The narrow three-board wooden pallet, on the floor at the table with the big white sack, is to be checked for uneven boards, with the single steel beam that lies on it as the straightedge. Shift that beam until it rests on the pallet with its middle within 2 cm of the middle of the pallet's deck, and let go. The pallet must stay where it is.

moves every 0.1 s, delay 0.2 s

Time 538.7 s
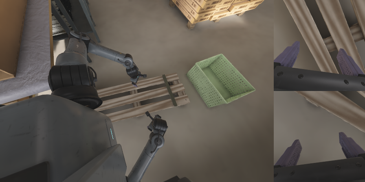C569 R530699262498599513561491579094e485651178 L501699354523597509462517409094e419596360

hold
B500502497
B499506489
B499511477
B499517466
B499522456
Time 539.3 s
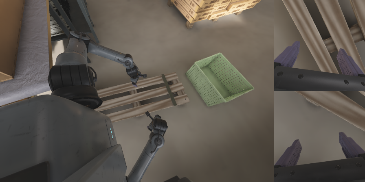C569 R530699262498599513561491579094e486651178 L501699354523597509462517409094e418596360

B499527447
B499530438
B498533432
B498536428
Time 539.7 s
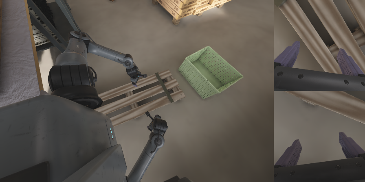C569 R530699262498599513561491579094e487651177 L501699354523597509462517409094e417596358

B499538425
B499538423
B499538423
B499537425
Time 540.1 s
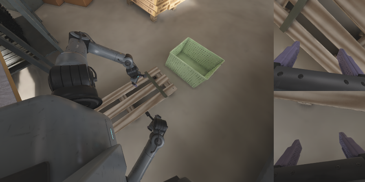C569 R530699262498599513561491579094e487651177 L501699354522597509462517409094e417596357

B499536429
B499533435
B499529442
B499524450
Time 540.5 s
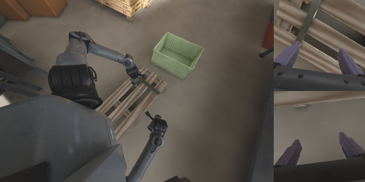C569 R530699262498599513561491579094e487651177 L501699354523597509462517409094e417596357

B498520459
B498515470
B499509481
B500504492
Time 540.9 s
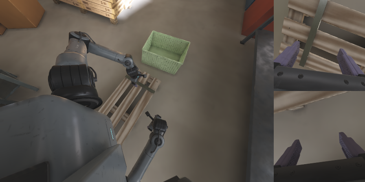C569 R530699262498599513561491579094e486651177 L501699354523597509462517409094e418596359

hold
hold
hold
hold
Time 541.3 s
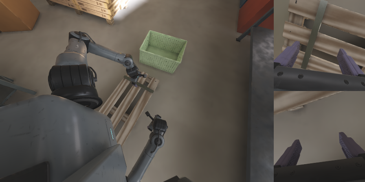C569 R530699262498599513561491579094e485651178 L501699354523597509462517409094e419596360

hold
hold
hold
hold
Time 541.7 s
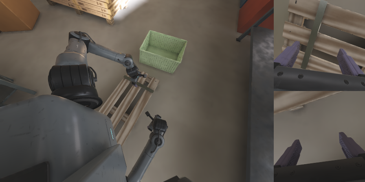C569 R530699262498599513561491579094e485651178 L501699354523597509462517409094e419596360

L503510505498501500490
L506522512496503500500
L509534517494504499500
L511541521493505499500
L512545520493505499500
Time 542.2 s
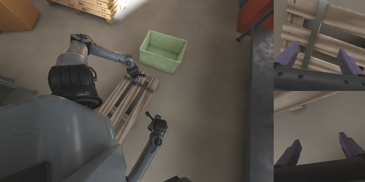C569 R530699262498599513561491579094e485651178 L502704356523597505460514409094e420600359

L512545517493505499500
L511542512493505499500
L509536507495504499500
L507528503497502500500
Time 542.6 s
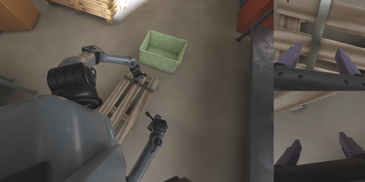C569 R530699262498599513561491579094e485651178 L507721364524597494454506411084e430615353

L504521501499501500500
L501512501
hold
hold
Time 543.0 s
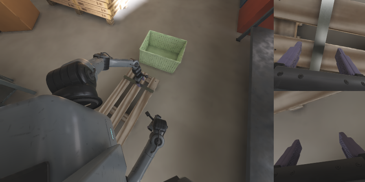C569 R530699262498599513561491579094e485651178 L511736366524596485449500414084e442623349

hold
hold
L501500500
L502506499
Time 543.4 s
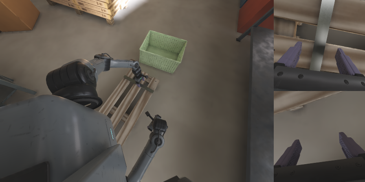C569 R530699262498599513561491579094e485651178 L511737366524596486449500414084e443624349

L503516497e515505497
L504522496500501500500e521505496
L505521497e521505496
L504517497500501500466e518505495
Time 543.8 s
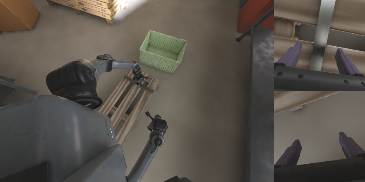C569 R530699262498599513561491579094e485651178 L511741366524596486449500414084e446625348

L502512499e513503496
L500507500e508502497
hold
hold
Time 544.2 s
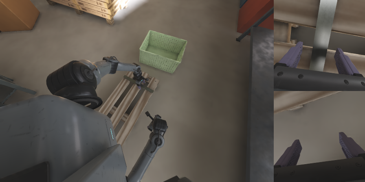C569 R530699262498599513561491579094e485651178 L513748364524596485448500415080e454627346

L500500500500500500460
L500500500500500500460
L500500500500500500464
hold
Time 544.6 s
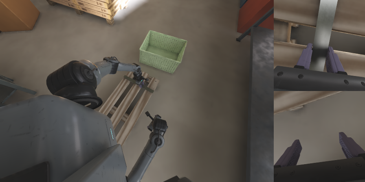C569 R530699262498599513561491579094e485651178 L513749365524596485448500414034e455627346

L500499500
L500495500
L500489500
L500483501e488487513
L500481501e488485514
